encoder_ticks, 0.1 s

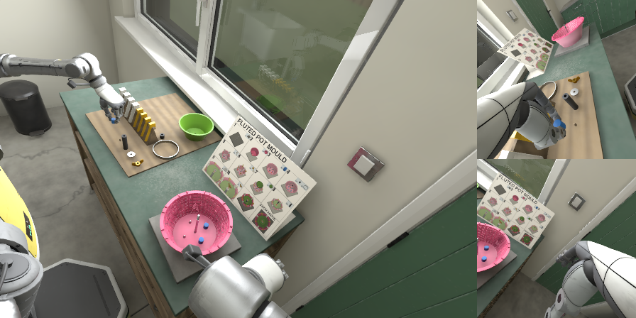R joints 59 124 -51 113 -69 56 -167, 449 -461 333, 0 0 -100, 100 0 0, 104, tips 9 -10 133, 25 112 135, 6 113 135, -11 113 131. L joints 2 83 3 124 101 -65 -25, 478 415 114, -1 2 -100, -54 84 3, 3, tips 16 -36 134, 17 -62 135, 7 -49 68, -11 -47 60. Torso joints 652. Base. Camera 237 -513 867, 55 46 -70, 77 -60 22
2724,3463,1466,3335,1261,2684,146,104,9,-10,133,25,112,135,6,113,135,-11,113,131,2072,2989,2078,3462,3192,1306,1768,3,16,-36,134,17,-62,135,7,-49,68,-11,-47,60,652,0,0,2048

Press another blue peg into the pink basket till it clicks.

2724,3463,1465,3335,1262,2683,145,104,9,-10,133,25,112,135,7,113,135,-11,113,131,2196,2953,1980,3513,3178,1278,1797,0,21,-72,117,25,-28,116,7,-49,67,-11,-47,60,652,0,0,2048
